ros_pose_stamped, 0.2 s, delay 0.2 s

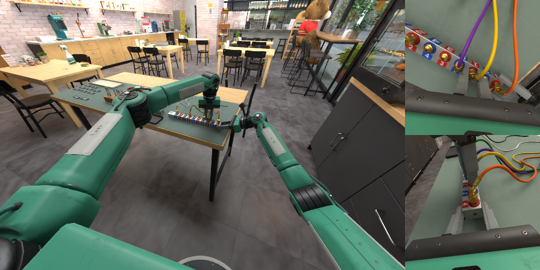R 767 90 20, 12 92 -38, 99 -13 0, 35. L 782 161 50, 0 0 -100, 25 -97 0, 15. Camera 139 23 470, 74 20 -64, 26 -97 0
right_pose: {position: {x: 0.7671, y: 0.0902, z: 0.0203}, orientation: {x: -0.624, y: -0.548, z: -0.417, w: 0.369}}
right_gripper: {position: 0.0348}
left_pose: {position: {x: 0.7822, y: 0.1608, z: 0.0500}, orientation: {x: -0.992, y: -0.124, z: 0.001, w: 0.002}}
left_gripper: {position: 0.0152}

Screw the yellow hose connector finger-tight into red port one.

right_pose: {position: {x: 0.7672, y: 0.0899, z: 0.0201}, orientation: {x: -0.624, y: -0.548, z: -0.416, w: 0.369}}
right_gripper: {position: 0.0244}
left_pose: {position: {x: 0.7816, y: 0.1607, z: 0.0499}, orientation: {x: -0.946, y: 0.323, z: 0.004, w: 0.001}}
left_gripper: {position: 0.0082}
